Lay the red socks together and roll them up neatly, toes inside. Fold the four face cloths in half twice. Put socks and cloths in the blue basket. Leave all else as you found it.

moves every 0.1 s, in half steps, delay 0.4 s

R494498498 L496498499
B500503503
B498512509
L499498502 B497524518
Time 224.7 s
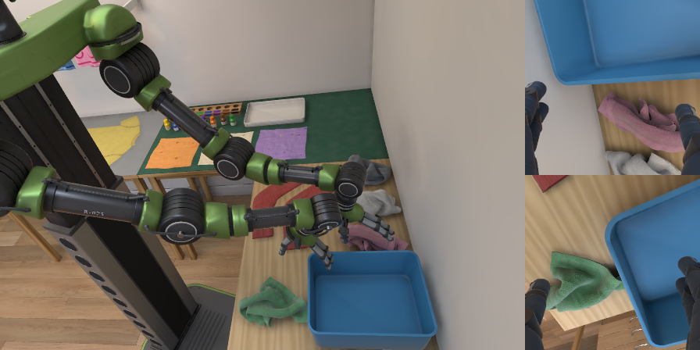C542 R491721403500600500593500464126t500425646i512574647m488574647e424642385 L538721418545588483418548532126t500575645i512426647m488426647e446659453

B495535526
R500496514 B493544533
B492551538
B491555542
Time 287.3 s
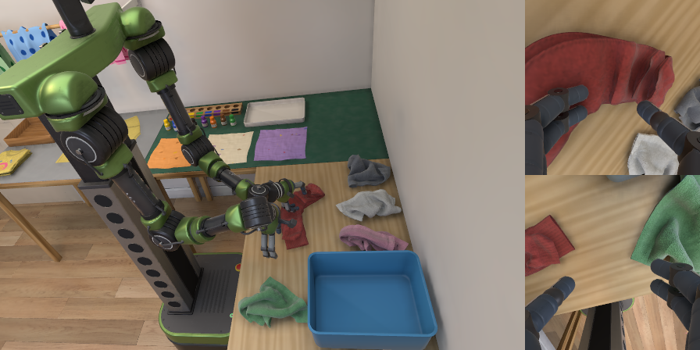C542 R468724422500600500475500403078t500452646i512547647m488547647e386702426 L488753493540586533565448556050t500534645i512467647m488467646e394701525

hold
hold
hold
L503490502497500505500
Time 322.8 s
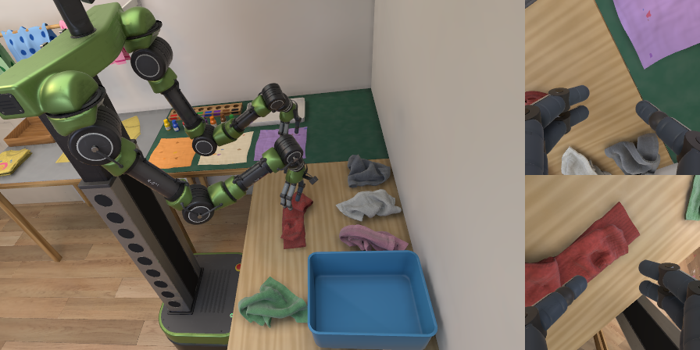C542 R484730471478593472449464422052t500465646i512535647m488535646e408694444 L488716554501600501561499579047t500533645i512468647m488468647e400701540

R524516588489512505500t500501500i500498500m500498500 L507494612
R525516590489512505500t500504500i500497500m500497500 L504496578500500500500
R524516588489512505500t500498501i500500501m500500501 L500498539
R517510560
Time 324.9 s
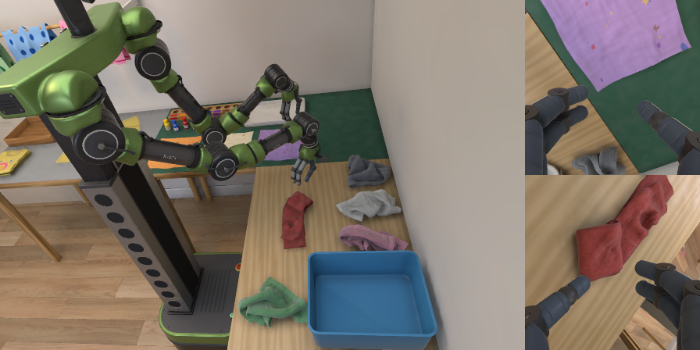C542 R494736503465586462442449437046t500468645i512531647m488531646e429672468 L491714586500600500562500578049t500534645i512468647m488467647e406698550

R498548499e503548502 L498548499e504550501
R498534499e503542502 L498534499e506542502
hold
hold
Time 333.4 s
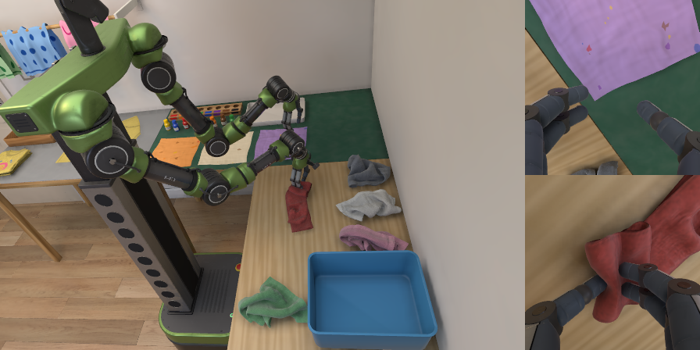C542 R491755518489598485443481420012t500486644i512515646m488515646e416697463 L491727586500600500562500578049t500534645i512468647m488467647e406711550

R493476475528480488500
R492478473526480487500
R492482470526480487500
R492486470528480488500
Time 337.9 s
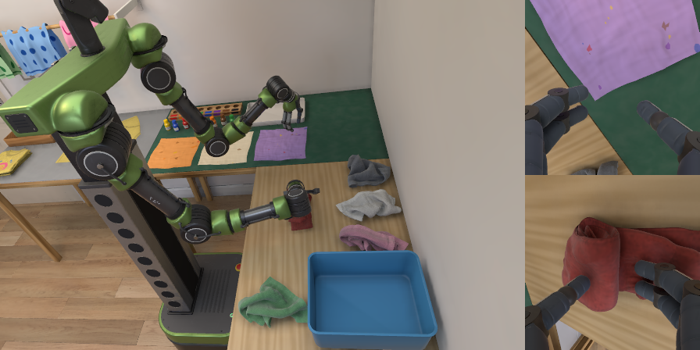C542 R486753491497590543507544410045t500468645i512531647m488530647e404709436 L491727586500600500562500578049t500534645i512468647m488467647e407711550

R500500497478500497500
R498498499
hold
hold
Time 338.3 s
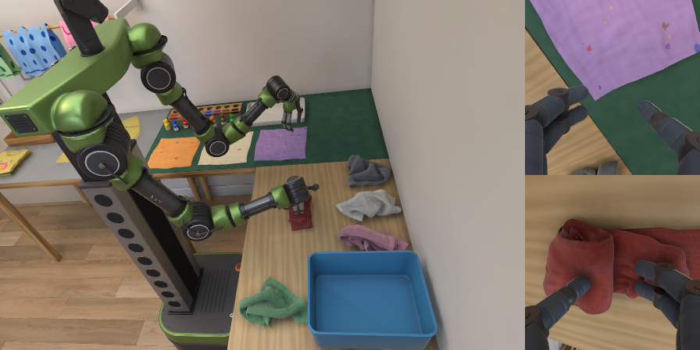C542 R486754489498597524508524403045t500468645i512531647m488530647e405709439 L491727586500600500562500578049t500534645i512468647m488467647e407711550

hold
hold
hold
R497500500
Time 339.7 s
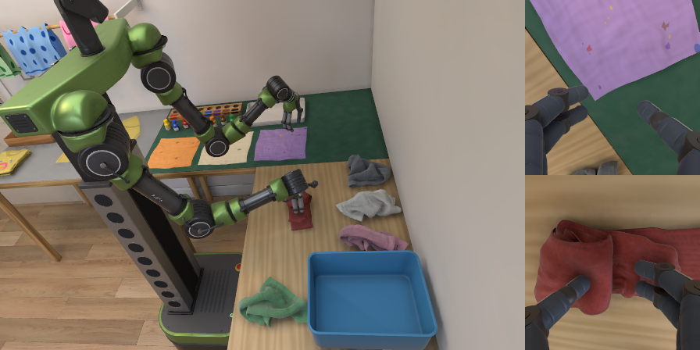C542 R486754489499599513507513401046t500468645i512531647m488531647e405708441 L491727586500600500562500578049t500534645i512468647m488467647e407711550

R497488505484510501500
R499494512479514502500t500499500i500501500m500501500
R501498520476516503500
R499498529476516503500t500499500i500501500m500501500
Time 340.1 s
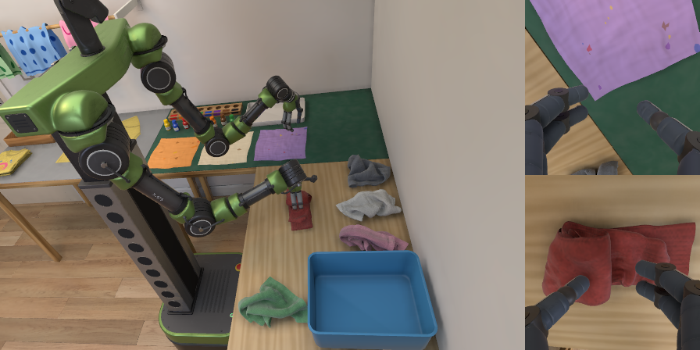C542 R486748489500600506504506400047t500467645i512531647m488532647e406708442 L491727586500600500562500578049t500534645i512468647m488467647e407711550

R499498536476518503500m500501500
R500498542476518503500t500499500i500501500m500501500
R501498547476518503500i500501500m500501500
R500498549478518504500t500499500i500501500m500501500
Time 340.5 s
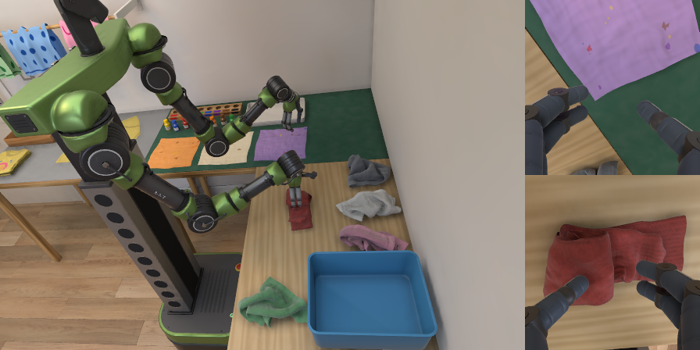C542 R486747491498600494496494400049t500466645i512532647m488532647e407707445 L491727586500600500562500578049t500534645i512468647m488467647e407711550

R500500549478518504500i500501500m500501500
R500500546476518503500t500499500i500501500m500501500
R500500542476516503500t500499500i500501500m500501500
R501498537476516503500t500499500i500501500m500501500
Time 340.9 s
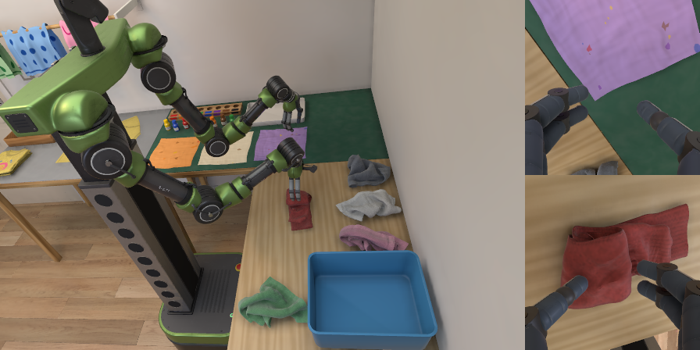C542 R487747498495598479485479403050t500466645i512533647m488533647e411704452 L491727586500600500562500578049t500534645i512468647m488467647e407711550

R501498527476518503500i500501500m500501500
R499500519478516504500
R498504510483512503500
R498508503
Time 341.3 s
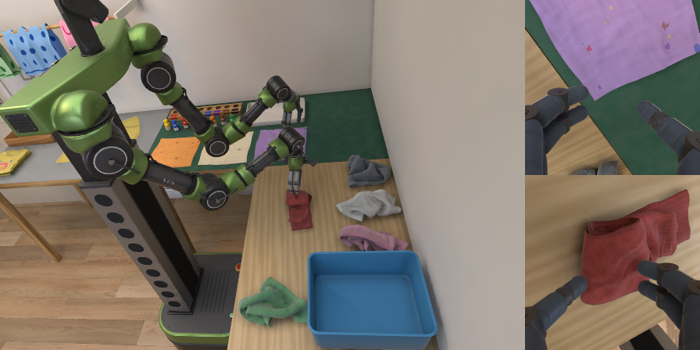C542 R487748506489593466476465410052t500465645i512534647m488534646e416698461 L491727586500600500562500578049t500534645i512468647m488467647e406711550

R498514499494502501500
R497518498
R498522499497500500500
R497526498497500500500
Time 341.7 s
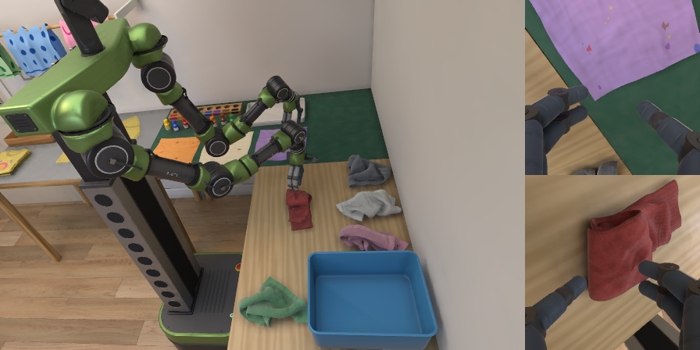C542 R487748509484588456470453417053t500464645i512534647m488534646e421692468 L491727586500600500562500578049t500534645i512468647m488467647e406711550

R498526499497500500500
R497526498497500500500
R497520498
R498514499497500500500
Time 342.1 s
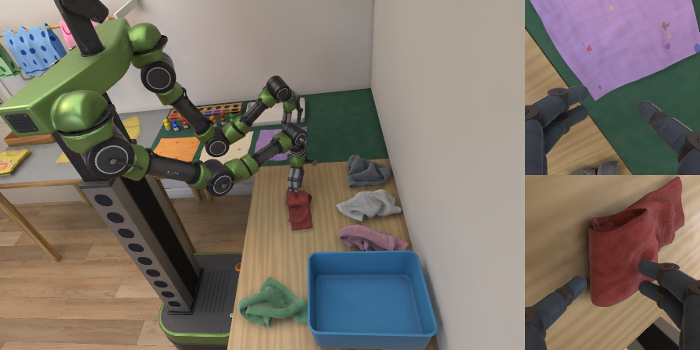C542 R487752509483587454469451419053t500464645i512534647m488534646e421690469 L491727586500600500562500578049t500534645i512468647m488467647e406711550

hold
hold
Rt500498500
hold
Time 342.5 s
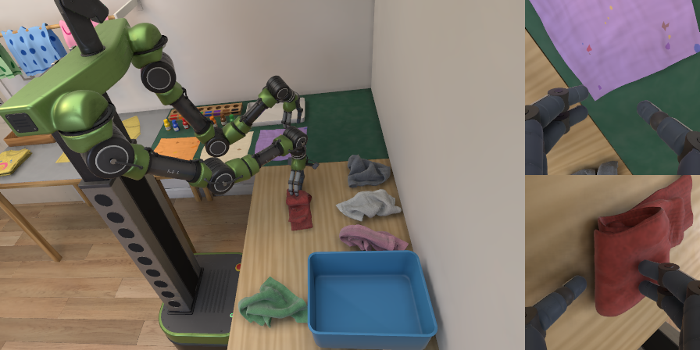C542 R487756509482586452470449419053t500464645i512534647m488534646e422689470 L491727586500600500562500578049t500534645i512468647m488467647e406711550

Rt500497501
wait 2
R496502492503500500500t500501500i500499500m500499500
R494504488507500497500t500504500i500496500m500497500
R493506485509500497500t500504499
R493506485509500497500t500504500m500496500
R495504487507500497500t500504499i500496499m500496499
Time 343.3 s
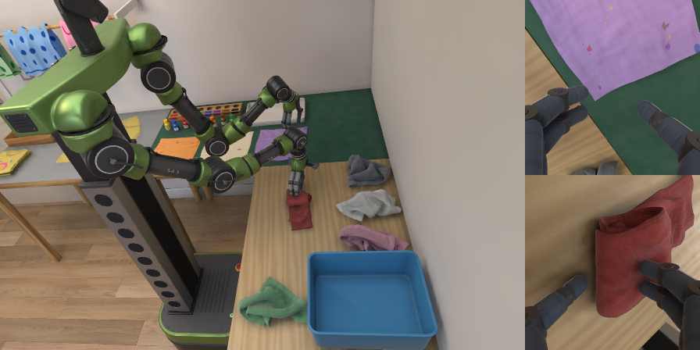C542 R487756509482586452470449420052t500466645i512534647m488534646e423688471 L491727586500600500562500578049t500534645i512468647m488467647e406711550

R495504489t500503500m500496500
R494504491t500503500i500496500m500497500
R496502492i500497500m500497500
R495504489t500502500i500497500m500497500
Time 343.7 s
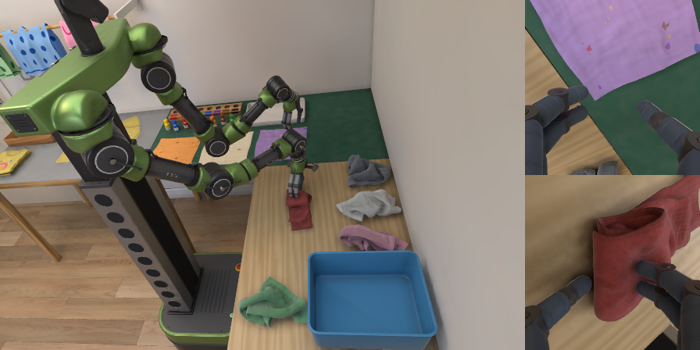C542 R486757508484589457469454417044t500470645i512531647m488531647e420692467 L491727586500600500562500578049t500534645i512468647m488467647e406711550

R495504489t500502500i500497500m500497500
R494504491t500502500i500497500m500497500
R494504491t500502500i500497500m500497500
R494504491t500502500
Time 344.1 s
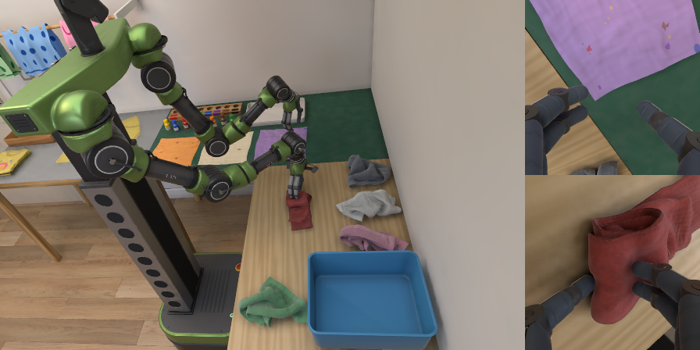C542 R486758507484589457469454417036t500474644i512527646m488527646e419694466 L491727586500600500562500578049t500534645i512468647m488467647e406711550

Ri500498500m500498500
R496504492t500501501i500498500m500498500
Ri500498500
Rt500501501i500498500m500498500
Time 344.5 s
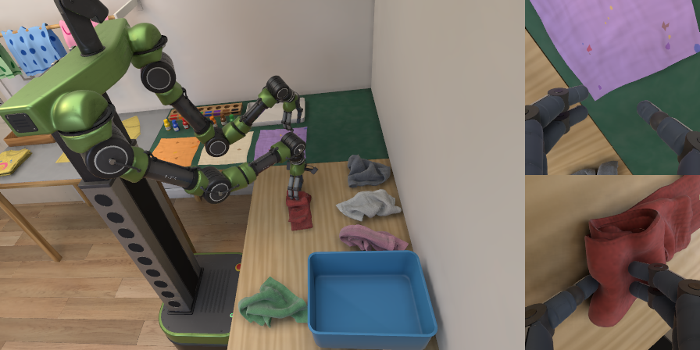C542 R486758505484589457469455417029t500477644i512524646m488524646e418695465 L491727586500600500562500578049t500534645i512468647m488467647e406711550

Rt500501500i500497500m500498500
Rt500501500m500498500
R496502495t500501500i500497500m500498500
Rt500501500m500498500
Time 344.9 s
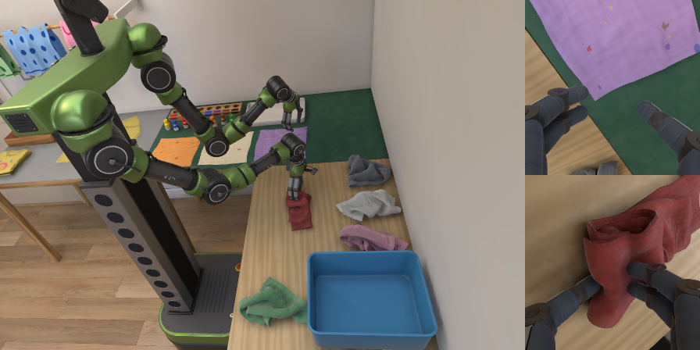C542 R485759505484589457469455417025t500480644i512522646m488522646e418695464 L491727586500600500562500578049t500534645i512468647m488467647e406711550

Rt500501500
Rt500502500i500497500m500498500
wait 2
Rt500502500m500498500
Ri500497499
Rm500497499
Rt500502500i500496499
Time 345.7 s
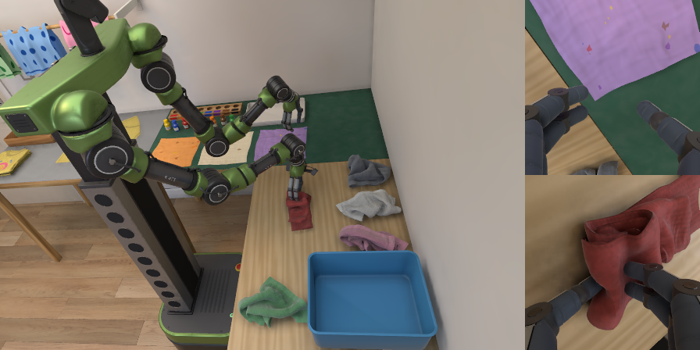C542 R485759504484589457469454417020t500482644i512520646m488519646e418696464 L491727586500600500562500578049t500534645i512468647m488467647e407711550

hold
R496500502503500500500
R496498509504500498500
R494498515507498497500m500498500
R495496521507498497500
R494496525509498497500
R495494528509498497500
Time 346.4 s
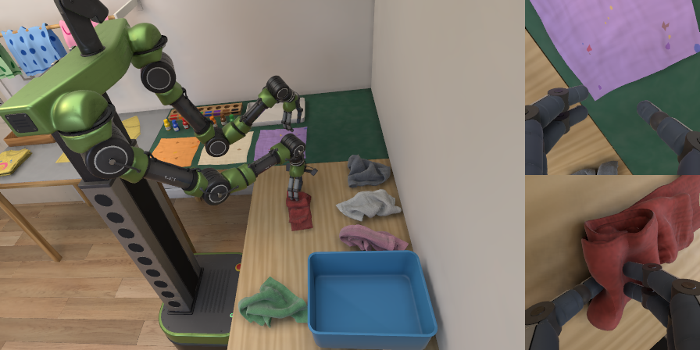C542 R485759505484589458469455417017t500484645i512519646m488518646e418696464 L491727586500600500562500578049t500534645i512468647m488467647e406711550

R495496528509498497500t500502499m500498499
R495494528509498497500
R495494531511500495500i500497500
R495494531512500496500t500501500
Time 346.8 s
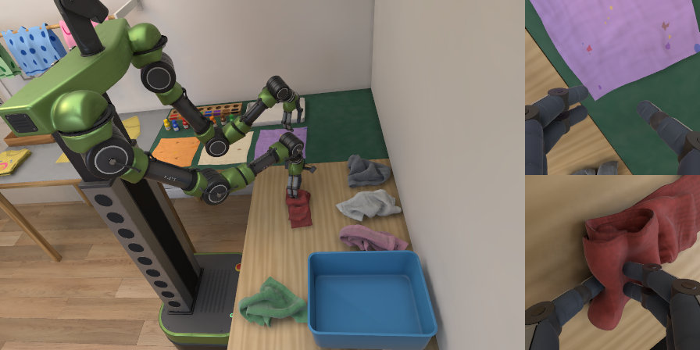C542 R485758509486591461469459414017t500484645i512518646m488517646e417696465 L491727586500600500562500578049t500534645i512468647m488467647e406711550

R493494531512498496500
R494494530512498496500i500497499
R495494528511498495500m500498500
R496494527509498497500
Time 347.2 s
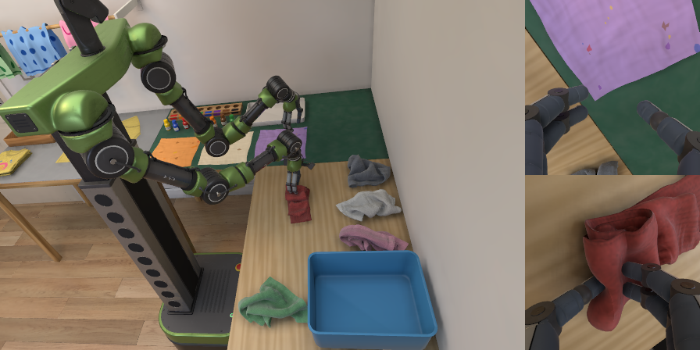C542 R484758514488594467469465412015t500485644i512518646m488516646e416696465 L491727586500600500562500578049t500534645i512468647m488467647e406711550

R494494525509498497500
R496494524t500502500
R496496517507500497500
R496496509504500498500i500497500
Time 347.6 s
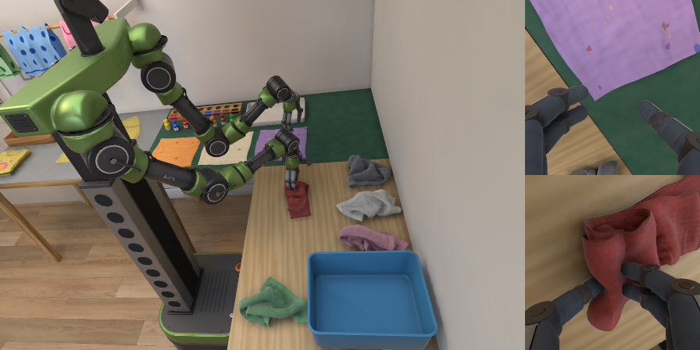C542 R484757520491596473469471409015t500484644i512517646m488516646e415696466 L491727586500600500562500578049t500534645i512468647m488467647e406711550

Rt500502499
Rm500498500
R498500499t500502499i500497499
hold
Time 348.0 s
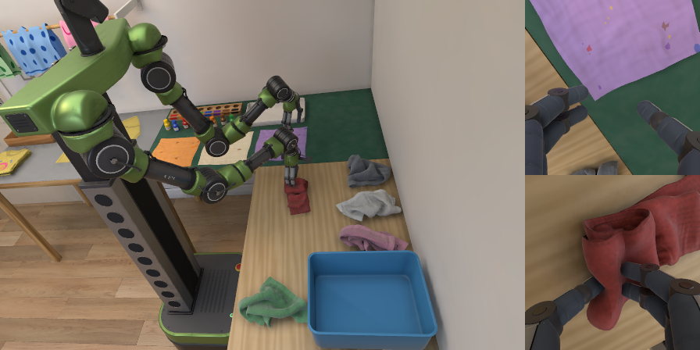C542 R483756524492597477469475408014t500485645i512517646m488515646e415696467 L491727586500600500562500578049t500534645i512468647m488467647e406711550

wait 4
R498488496509496497500
R497478493521494495500
R497472491528492491500
R498472486531492490500
R497472483530490492500
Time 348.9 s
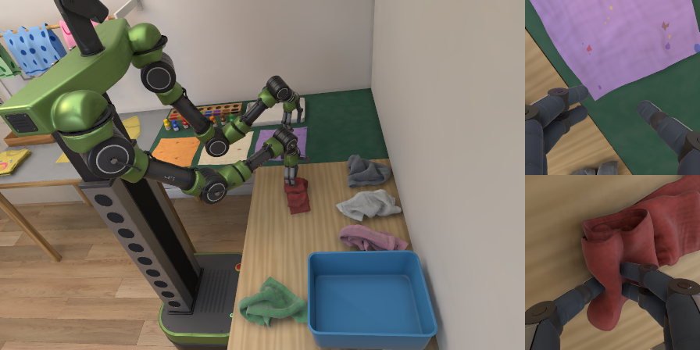C542 R483756524492597477469476408013t500485644i512515646m488515646e414696467 L491727586500600500562500578049t500534645i512468647m488467647e406711550

R498474482529488493500
R498474479531488495500
R498476474531488495500t500502500
R498478472531488495500
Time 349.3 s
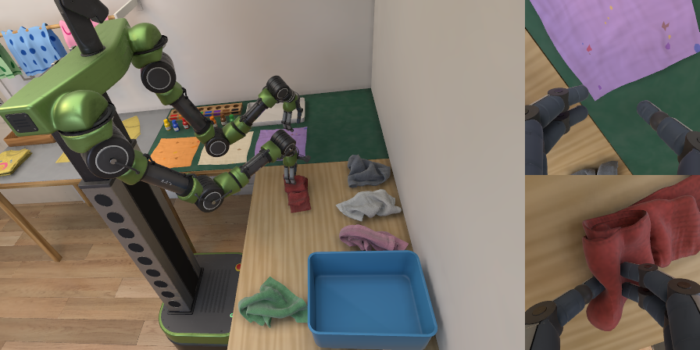C542 R483753523498600491472490404012t500485644i512515646m488514646e410701461 L491727586500600500562500578049t500534645i512468647m488467647e406711550

R500480468529488493500
R500484468529488493500t500502499
R500488468528486495500m500498499
R499494470529486496500i500497499
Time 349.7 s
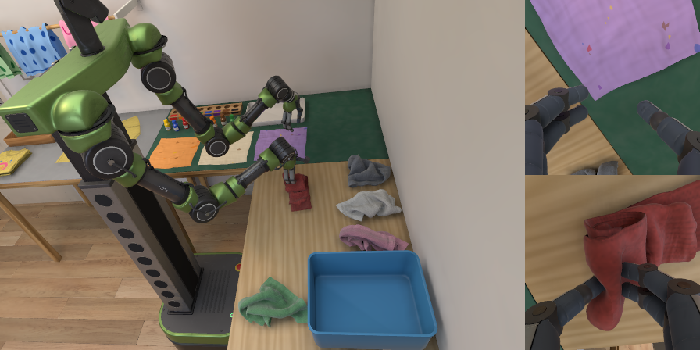C542 R483748521501600509479509403012t500486644i512515646m488514646e406706453 L491727586500600500562500578049t500534645i512468647m488467647e407711550

R499498470528486498500m500498500
R499504470527488499500
R500506468527488499500i500498500
R500508468527488499500
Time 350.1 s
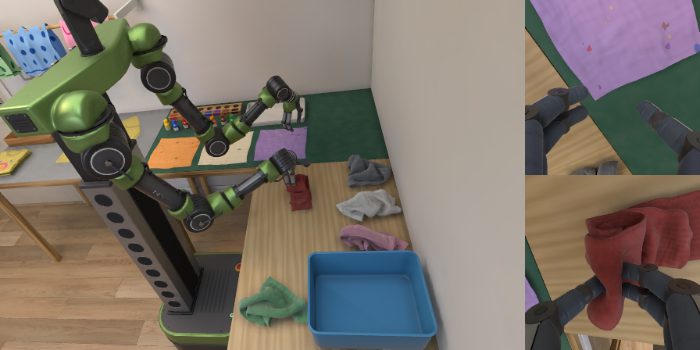C542 R483745516504596526487527404011t500486644i512515646m488514646e402709447 L491727586500600500562500578049t500534645i512468647m488467647e407711550

R500510468527488499500
R499512470527486499500
R499512470527486499500t500502499
R501512471527488499500i500498499
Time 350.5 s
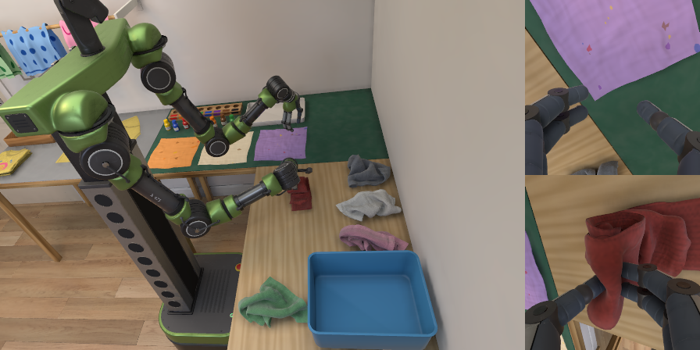C542 R484746511502591542495543410011t500486644i512514646m488513646e401710442 L491727586500600500562500578049t500534645i512468647m488467647e407711550

R501514471526488501500
R499518473525488503500t500502500
R499520473525488503500
R499524473525488503500
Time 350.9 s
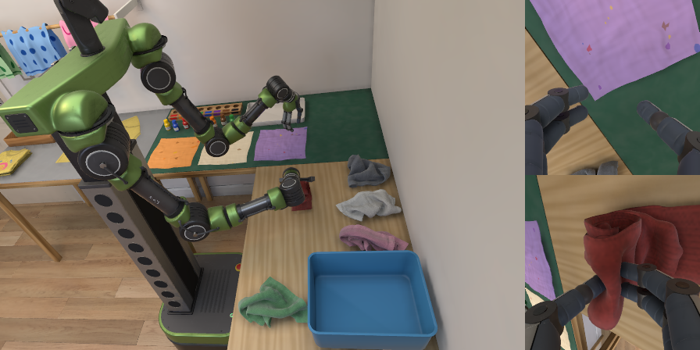C542 R484748507498582557502557418010t500486644i512514646m488513646e401710439 L491727586500600500562500578049t500534645i512468647m488467647e407711550

R500524476523490502500
R501516481516492501500t500503499
R499508492507496500500
R498500496
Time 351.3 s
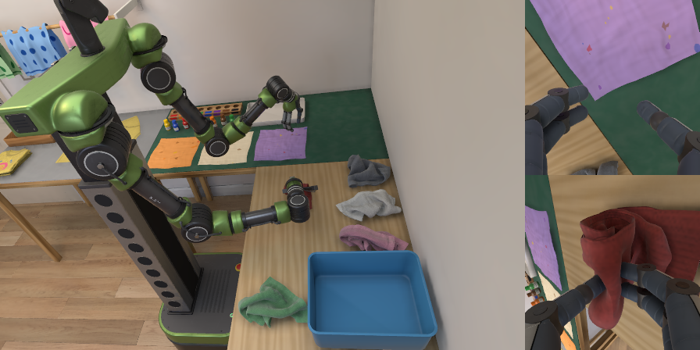C542 R484750502493572569507569428010t500486644i512514646m488513646e405709437 L491727586500600500562500578049t500534645i512468647m488467647e407711550

hold
Rm500498499
hold
hold
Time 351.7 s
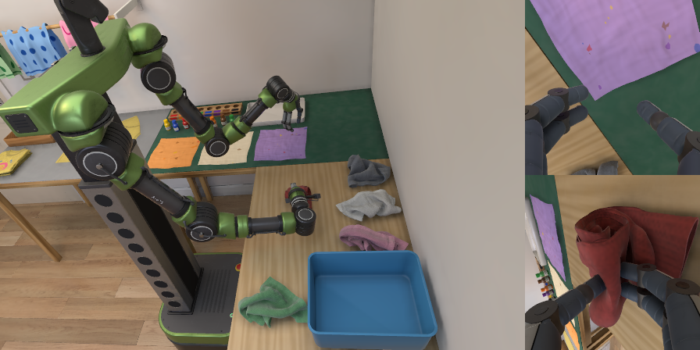C542 R484754499489564576510577437010t500487645i512514646m488513646e410707436 L491727586500600500562500578049t500534645i512468647m488467647e407711550

R498496499496502499500t500501500m500499500
R498492499493502500500t500495501i500505501m500506501
R498492496491502499500t500485501i500514501m500515501
R498492496490502498500t500481501i500518501m500519501
R497494493483502496500t500484500m500515500
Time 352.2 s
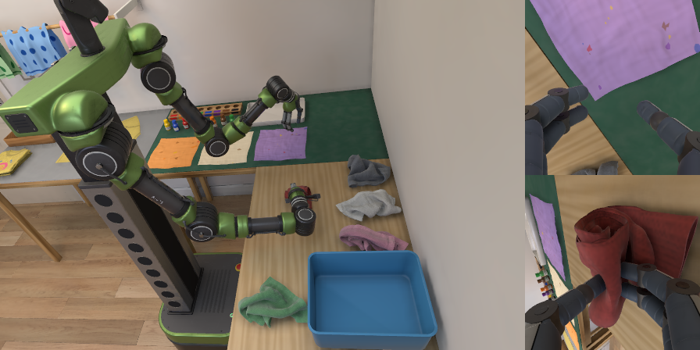C542 R484754499489564576510576436009t500487644i512514646m488513646e410707436 L491727586500600500562500578049t500534645i512468647m488467647e406711550

R497494493478502497500
R499496492475502497500
R499496492473502496500t500499500
R500496490473502496500
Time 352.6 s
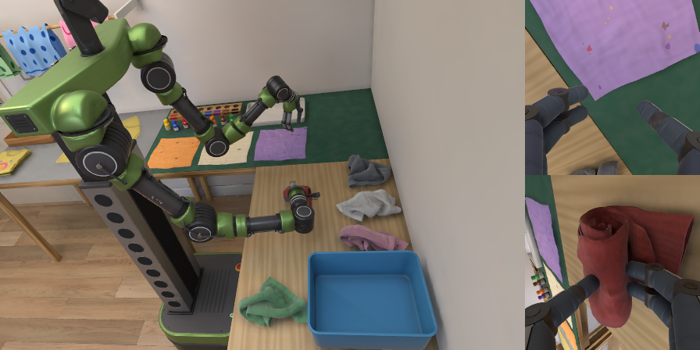C542 R484753499490568573509573433033t500475646i512525647m488525647e408708436 L491727586500600500562500578049t500534645i512468647m488467647e407711550

R500496490473502496500
R500498490473502496500
R500500490471502497500
R498500489471502497500
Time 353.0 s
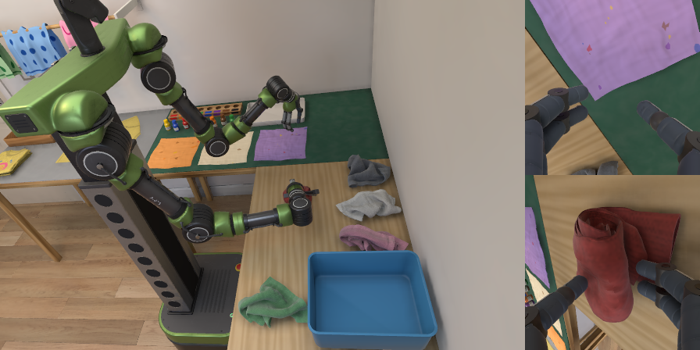C542 R484752497492578562510563423050t500466646i512532647m488533647e406709436 L491727586500600500562500578049t500534645i512468647m488467647e407711550

R499502487471502497500
R498504489471502497500
R500506490471502497500
R500504493471502497500
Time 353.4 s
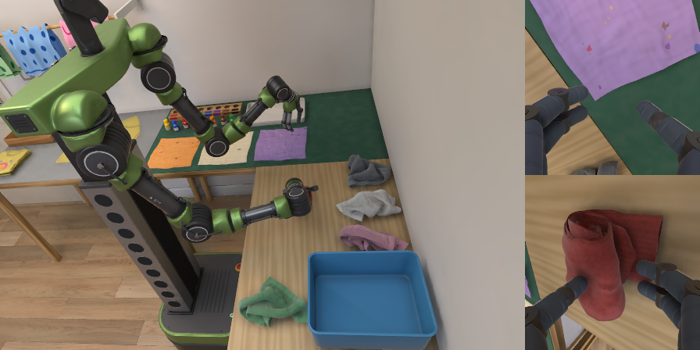C542 R485753495495587549510549413050t500466646i512532647m488533647e404709437 L491727586500600500562500578049t500534645i512468647m488467647e407711550

R499502494471502497500
hold
R498498499490500498500
hold
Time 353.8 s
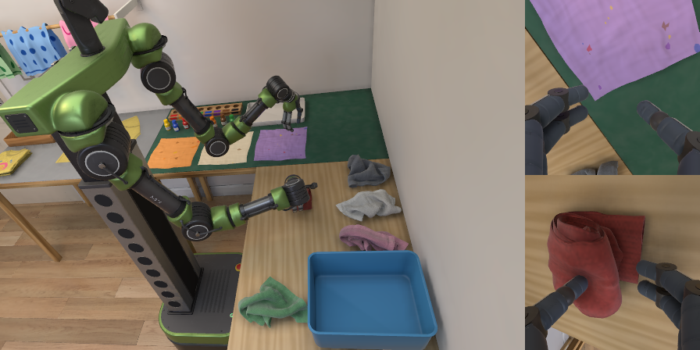C542 R485754493497595532510532406050t500466646i512532647m488533647e404709439 L491727586500600500562500578049t500534645i512468647m488467647e407711550

hold
hold
hold
hold
